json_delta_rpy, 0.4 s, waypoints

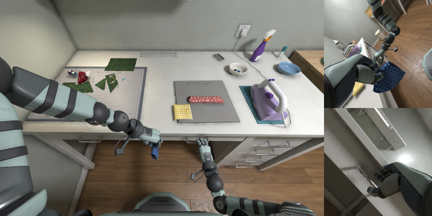R 422 -199 47, 74 6 -67, 66 7 74, 33, tips 12 16 104, 18 62 105, 3 62 105, -11 63 102. L 351 33 212, -1 -8 -100, 1 100 -8, 0, tips 14 -36 103, 18 -48 105, 4 -46 105, -11 -42 102. Base. Head 0 52. Camera 128 -1 755, 61 0 -79, 0 -100 0

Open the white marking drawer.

{"right": {"position": {"x": 16.3, "y": 0.3, "z": -13.5}, "rotation": {"roll": -0.1, "pitch": 0.0, "yaw": 0.0}, "grip": 0.30, "thumb": {"thumb_x": 0.4, "thumb_y": 4.8, "thumb_z": -0.5}, "index": {"index_x": 0.1, "index_y": -3.0, "index_z": -0.5}, "middle": {"middle_x": 0.0, "middle_y": -2.0, "middle_z": 0.0}, "ring": {"ring_x": 0.0, "ring_y": -1.0, "ring_z": 0.0}}, "left": {"position": {"x": 0.0, "y": 0.1, "z": 0.0}, "thumb": {"thumb_x": 0.7, "thumb_y": -8.2, "thumb_z": -3.1}, "index": {"index_x": -0.7, "index_y": 5.8, "index_z": -2.4}, "middle": {"middle_x": 0.1, "middle_y": 2.3, "middle_z": -1.0}, "ring": {"ring_x": 0.0, "ring_y": 0.1, "ring_z": 0.0}}, "base": {"forward": 0.2, "left": -0.2, "turn_left": 0.0}}
